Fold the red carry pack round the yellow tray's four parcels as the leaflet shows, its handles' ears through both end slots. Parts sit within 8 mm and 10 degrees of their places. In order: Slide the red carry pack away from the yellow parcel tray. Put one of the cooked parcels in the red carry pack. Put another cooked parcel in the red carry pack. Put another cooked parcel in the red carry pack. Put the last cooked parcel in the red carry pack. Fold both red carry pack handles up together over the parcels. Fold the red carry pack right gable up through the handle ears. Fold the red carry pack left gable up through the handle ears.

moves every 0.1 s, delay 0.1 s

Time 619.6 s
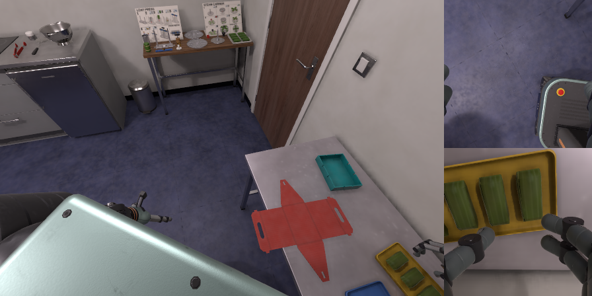C554 R669678259502600501468499595044t500469645i512530646m488530646e614606202 L427683302508593537595503470126t500575646i512426647m488426646e369581245

hold
hold
hold
hold
hold
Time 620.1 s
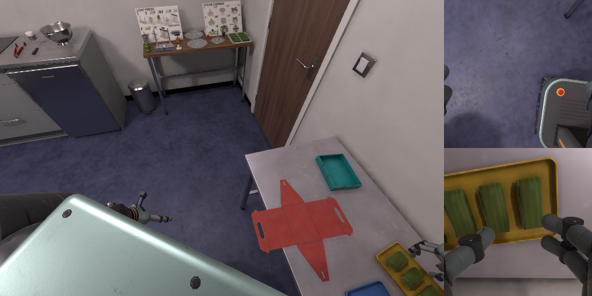C554 R668680259500600500469500595044t500469645i512530646m488530646e614606203 L427683302508593537595503470126t500575646i512426647m488426646e369581245

R499498499
hold
hold
R499504501500499500500t500501500i500499500m500499500
R498509503500497500500t500503500i500498500m500498500
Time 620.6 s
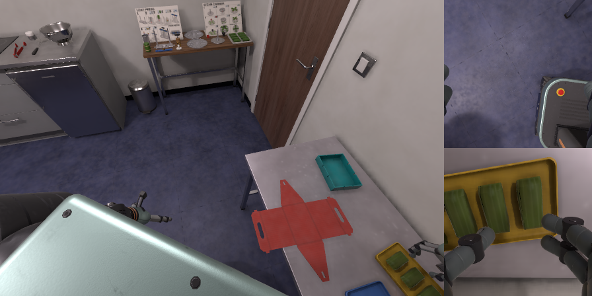C554 R668680259500600500469500595044t500469645i512530646m488530646e614606203 L427683302508593537595503470126t500575646i512426647m488426646e369581245

R496516506500496500500t500501500i500500501m500500501
R496521508500496500500i500499500m500499500
R495524508500496500500
R496523507500496499500
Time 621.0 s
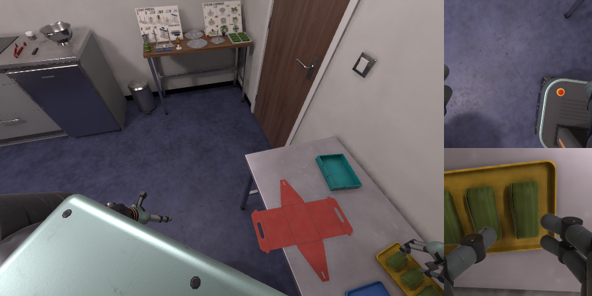C554 R667688262499600500464500593042t500470645i512530647m488530647e611609208 L427683302508593537595503470126t500575646i512426647m488426646e369581245

R497521504500497499500
R498519502
R499516501500499500500
R499512499
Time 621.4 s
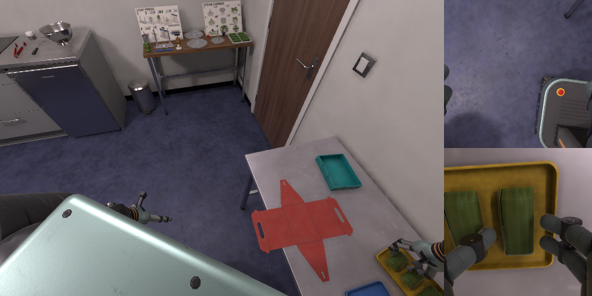C554 R666697264500600500460500592042t500470645i512529647m488529647e609611215 L427683302508593537595503470126t500575646i512426647m488426646e369581245

R499509499
R500505499
R500502499
hold
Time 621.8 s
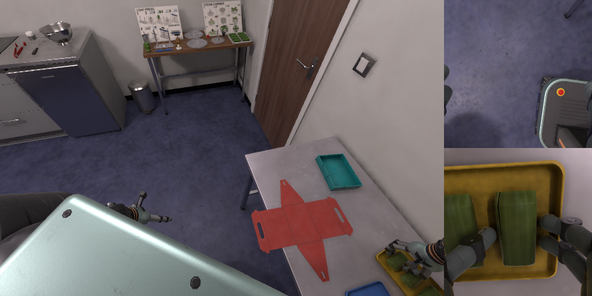C554 R666701264500600500460500592042t500470645i512529647m488529647e608611219 L427683302508593537595503470126t500575646i512426647m488426646e369581245

hold
Rt500504500i500496500m500496500
Rt500508500i500492500m500492500
Rt500504499i500497499m500497499
Rt500502500i500498500m500498500
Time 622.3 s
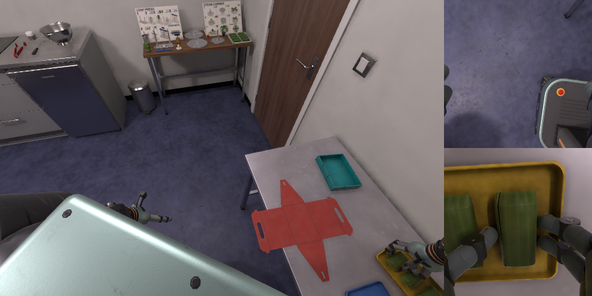C554 R666701264500600500460500592036t500473645i512526647m488526647e608611219 L427683302508593537595503470126t500575646i512426647m488426646e369581245

Rt500502500i500499500m500499500
Rt500506499i500496500m500496500
Rt500509498i500493499m500493499
Rt500509497i500493498m500493498
Rt500509497i500492498m500492498
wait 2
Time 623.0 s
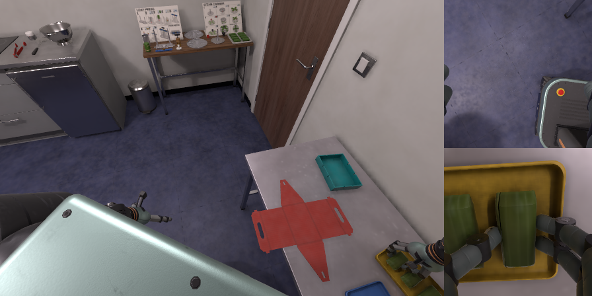C554 R666701264500600500460500592030t500476645i512523646m488523646e608611219 L427683302508593537595503470126t500575646i512426647m488426646e369581245

R500494500
R499488500
R496480501
R490475504500501500500
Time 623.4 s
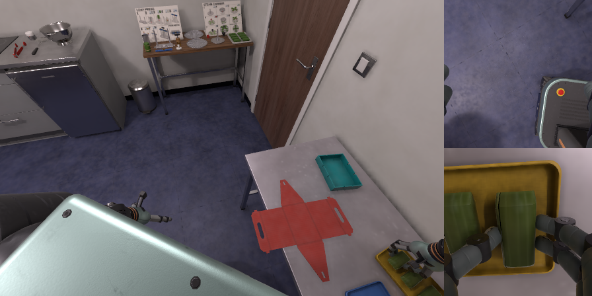C554 R665698264500600500460500592029t500476645i512523646m488523646e608611217 L427683302508593537595503470126t500575646i512426647m488426646e369581245

R477476512500502500500
R465480520500503500500
R453486527500504500500
R448491530500504501500
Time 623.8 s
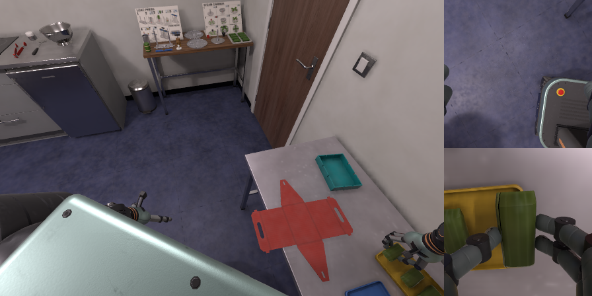C554 R654689271501600500463501593029t500476645i512523646m488523646e606614211 L427682302508593537595503470126t500575646i512426647m488426646e369581245

R446494531500504501500
R446495532500504500500
R445497532500504500500
R445498532501504500500
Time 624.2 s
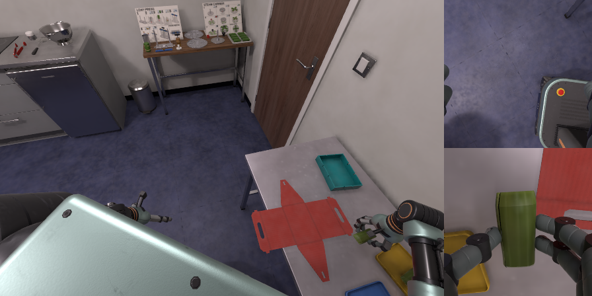C554 R631687284500600500469501595029t500476645i512523646m488523646e595622214 L427683302508593537595503470126t500575646i512426647m488426646e370581245

R445499532501504501500
R445501531500505501500
R446503531500505500500
R446504531500504500500
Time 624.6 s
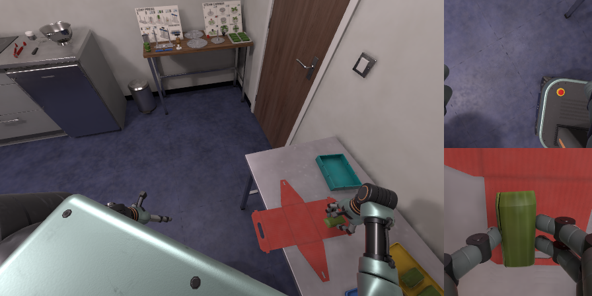C554 R608687298500600500475500597029t500476645i512523646m488523646e578628224 L427683302508593537595503470126t500575646i512426647m488426646e370581245

R448504530500504500500
R453504527500504500500
R464504520
R476502513501501500500
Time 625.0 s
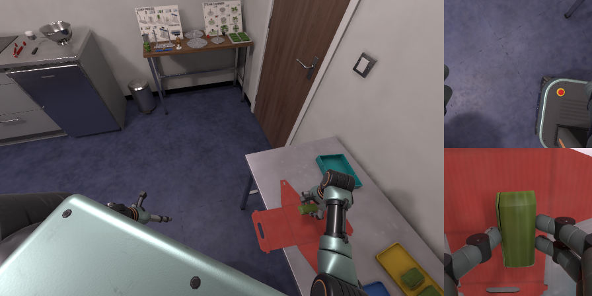C554 R587689311500600500481500598029t500476645i512523646m488523646e561628235 L427683302508593537595503470126t500575646i512426647m488426646e370581244

R489500506501501500500
hold
hold
hold
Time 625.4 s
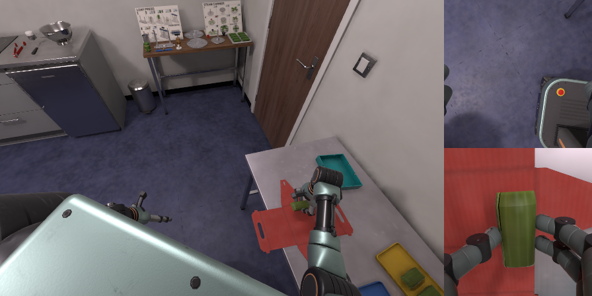C554 R583690313500600500482500598029t500476645i512523646m488523646e556627239 L427683302508593537595503470126t500575646i512426647m488426646e370581244

hold
hold
R501500498
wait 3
R500502500
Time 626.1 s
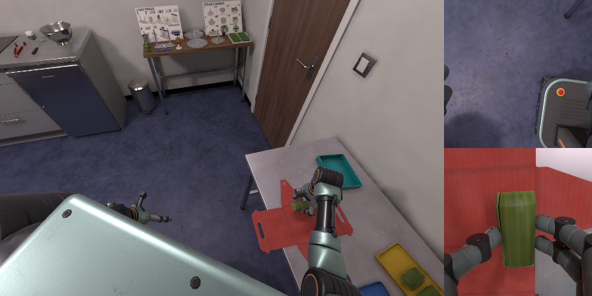C554 R583690313500600500482500598029t500476645i512523646m488523646e556627238 L427683302508593537595503470126t500575646i512426647m488426646e370581244

R499505500
R499509501
R498512501
R499514500
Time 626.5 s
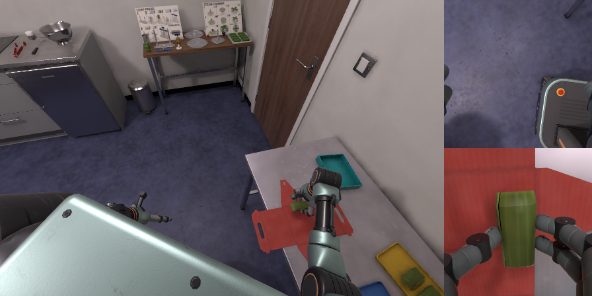C554 R582693314500600500482500598029t500476645i512523646m488523646e556627239 L427683302508593537595503470126t500575646i512426647m488426646e370581244

R500516499
R501514499
R500510499
R500506499
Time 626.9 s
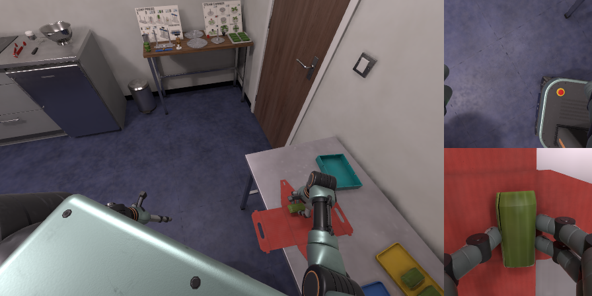C554 R582699314500600500482500598029t500476645i512523646m488523646e557626240 L427683302508593537595503470126t500575646i512426647m488426646e370581244

R500503499t500506499i500494499m500494499
R501501499t500502500i500498500m500498500
Rt500499500i500501500m500501500
Rt500498500i500503500m500502500
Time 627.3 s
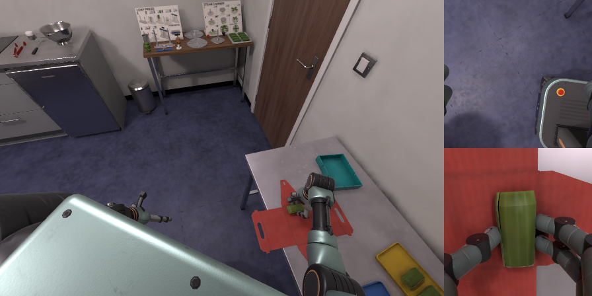C554 R582701314500600500482500598030t500476646i512523647m488523647e557626240 L427683302508593537595503470126t500575646i512426647m488426646e370581244

R500499499t500497500i500504500m500504500
Rt500496500i500504500m500505500
Rt500495500i500505500m500505500
hold
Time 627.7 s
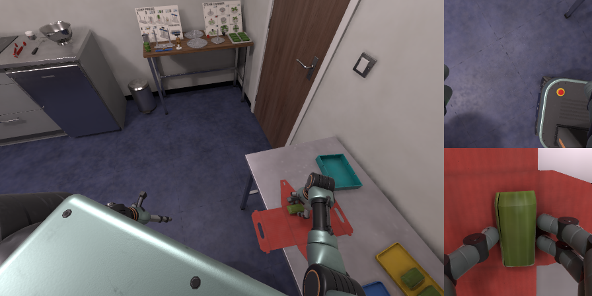C554 R582701314500600500482500598037t500472646i512527647m488527647e557626240 L427683302508593537595503470126t500575646i512426647m488426646e370581244

hold
hold
hold
R500495499
R501489498
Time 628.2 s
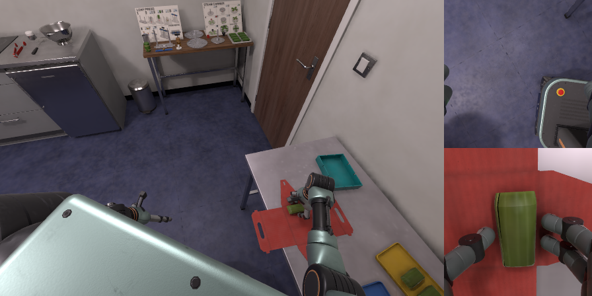C554 R582701314500600500482500598044t500469646i512530647m488530647e557626240 L427683302508593537595503470126t500575646i512426647m488426646e370581244

R504481496500499500500
R510475493
R521477484500498500500
R533481476499498500500
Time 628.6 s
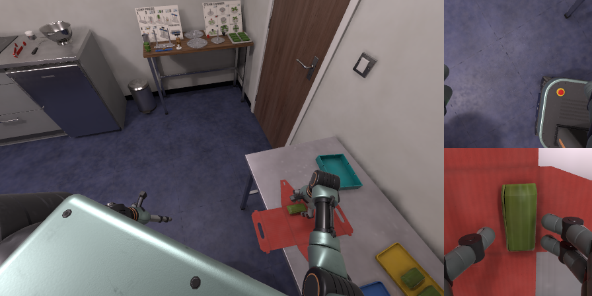C554 R584694313500600500481500598044t500469646i512530647m488530647e557627238 L427683302509593537595503470126t500575646i512426647m488426646e370581244

R544487469499497501500
R551491464500496501500
R553494462500496500500
R551495463500497500500
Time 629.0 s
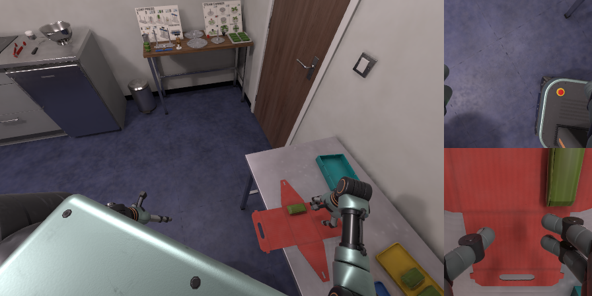C554 R601688301500600500477500597044t500469646i512530647m488530647e570629228 L427683302509593537595503470126t500575646i512426647m488426646e370581244

R551495463500496500500
R550497464500496500500
R551498464500496500500
R552499463500496500500
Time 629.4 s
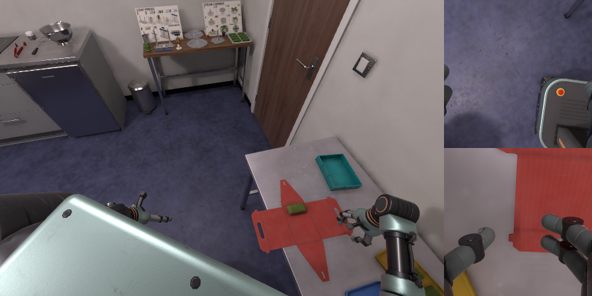C554 R623687286500600500471500596044t500469646i512530647m488530647e587626214 L427683302508593537595503470126t500575646i512426647m488426646e370581245

R552500463500496500500
R551502463500497500500
R552503463500497500500
R550503464500496500500
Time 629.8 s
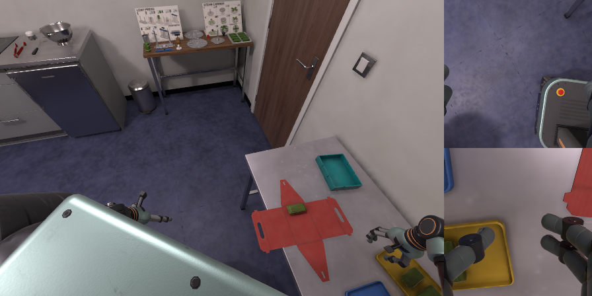C554 R645687270500600500466500594044t500469646i512530647m488530647e602617204 L427683302508593537595503470126t500575646i512426647m488426646e369581245

R548503465500496499500
R544503468500497499500
R534502476500498499500
R521501484500498499500
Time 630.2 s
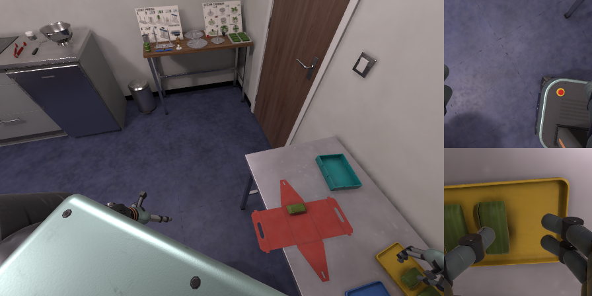C554 R666689255499600500461500592044t500469646i512530647m488530647e611609202 L427683302508593537595503470126t500575646i512426647m488426646e369581245

R510500492
R503500497500500500500
hold
hold
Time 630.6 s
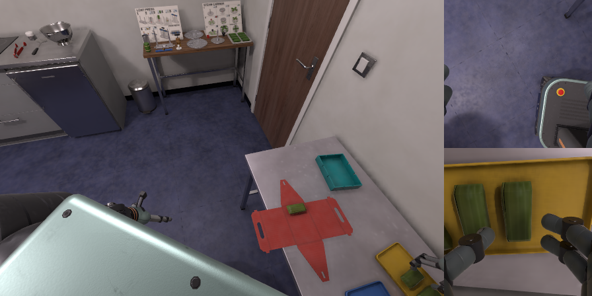C554 R672689251500600500459500591044t500469646i512530647m488530647e613607203 L427683302508593537595503470126t500575646i512426647m488426646e369581245

hold
hold
R498499500
hold
hold
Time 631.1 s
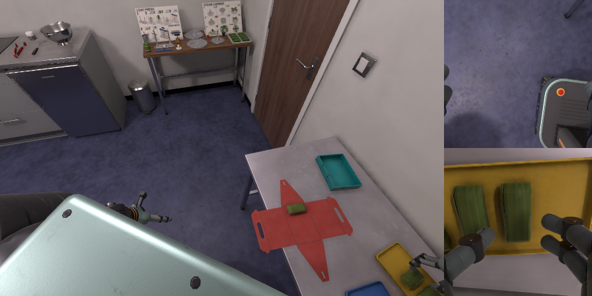C554 R672690251500600500460500591044t500469646i512530647m488530647e613607203 L427683302508593537595503470126t500575646i512426647m488426646e369581245

hold
R499503500
R499508499
R499514499500501500500
R499518500
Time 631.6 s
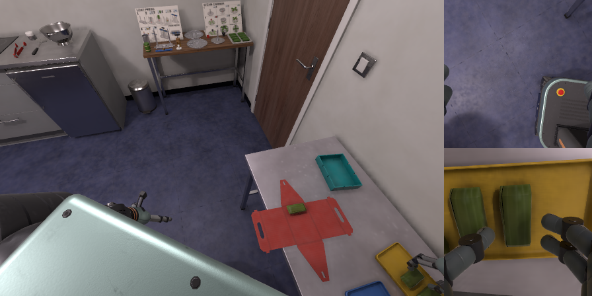C554 R671692251500600500460500592044t500469646i512530647m488530647e613608204 L427683302508593537595503470126t500575646i512426647m488426646e369581245

R499518500
R500514499
R499510499
R499506499
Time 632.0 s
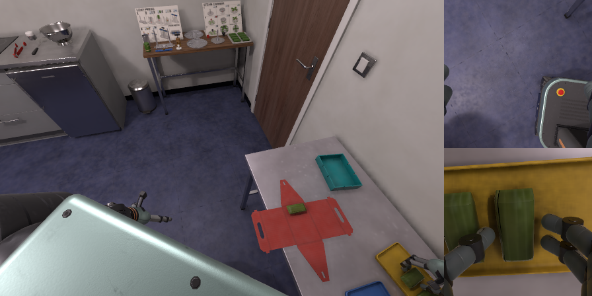C554 R671699251499600500460500592044t500469646i512530647m488530647e611609210 L427683302508593537595503470126t500575646i512426647m488426646e369581245

R500503499
hold
hold
Rt500505500i500495500m500495500
Rt500512500i500488500m500488500
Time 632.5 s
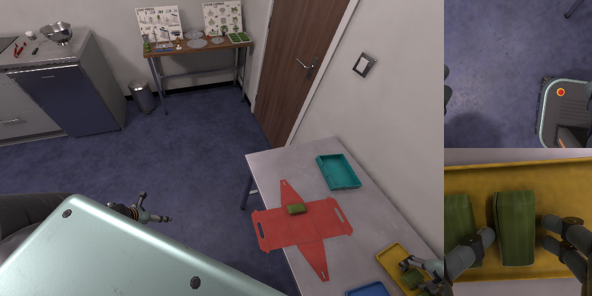C554 R671701251500600500460500592044t500469646i512530647m488530647e611609212 L427683302508593537595503470126t500575646i512426647m488426646e369581245

Rt500504499i500497499m500497499
Rt500503500i500497500m500497500
Rt500503499i500498499m500497499
Rt500507498i500494499m500494499
Rt500510497i500492498m500492498
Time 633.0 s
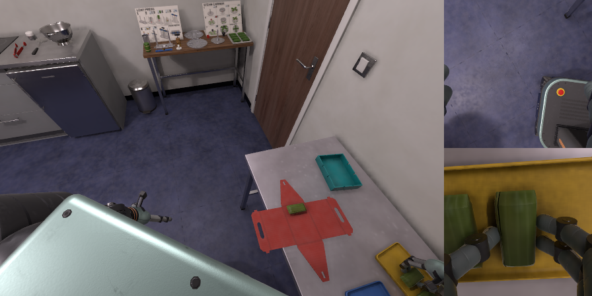C554 R671701251500600500460500592033t500475646i512525647m488524647e611609212 L427683302508593537595503470126t500575646i512426647m488426646e369581245

Rt500510497
hold
Rm500493498
hold
Rt500508498
hold
R499498500
R499494500
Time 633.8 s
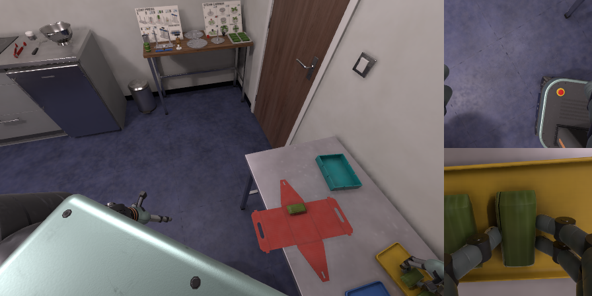C554 R671701251500600500460500592030t500476645i512523646m488523647e611609212 L427683302508593537595503470126t500575646i512426647m488426646e369581245

R499488499
R496480501501501499500
R489474504
R475475512500502500500
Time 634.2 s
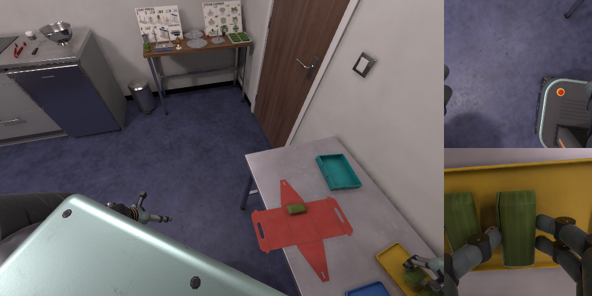C554 R670695252501600500461500592030t500476645i512523646m488523647e611609207 L427683302508593537595503470126t500575646i512426647m488426646e369581245

R462480520500503501500
R451487526500503501500
R445492530500504501500
R443494531500504500500
